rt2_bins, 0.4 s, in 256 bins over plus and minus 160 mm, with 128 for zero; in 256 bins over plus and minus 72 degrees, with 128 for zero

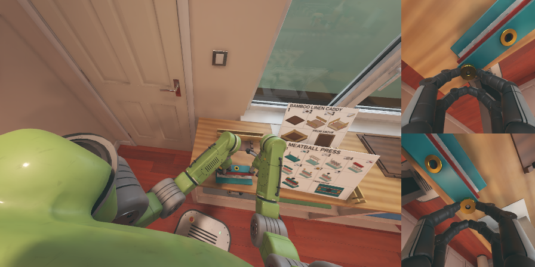R 462 -160 905, -2 -7 -100, 94 -33 0, 23, tips 19 -19 146, 18 19 146, -18 5 141, -18 -5 141. L 399 33 905, -7 3 -100, -43 -90 0, 23, tips 19 19 146, 18 -20 146, -18 -5 142, -18 5 141. Base. Camera 100 26 1623, 55 22 -81, 37 -93 0

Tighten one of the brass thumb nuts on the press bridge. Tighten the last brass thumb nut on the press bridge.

0 125 130 128 128 128 105 238 128 128 128 128 128 128 128 128 128 128 128 128 129 131 128 128 128 106 238 128 128 128 128 128 128 128 128 128 128 128 128 128 128 128
